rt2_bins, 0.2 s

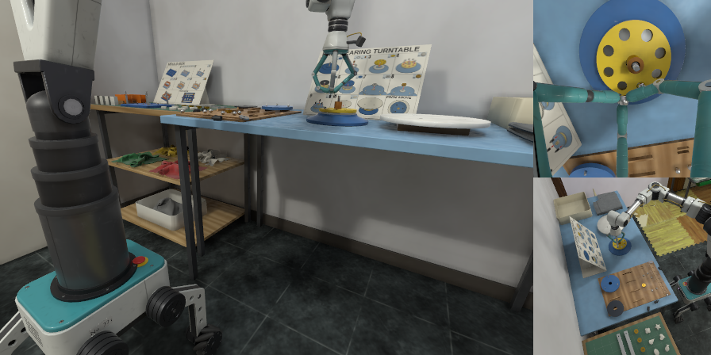R 639 -398 851, 0 0 -100, -74 67 0, 11, tips 0 -11 166, 11 7 166, -10 6 167. Base. Camera -245 -678 879, 81 49 -33, 52 -85 2

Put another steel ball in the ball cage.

0 128 128 124 128 128 128 255 128 128 128 128 128 128 128 128 128 128 128 128
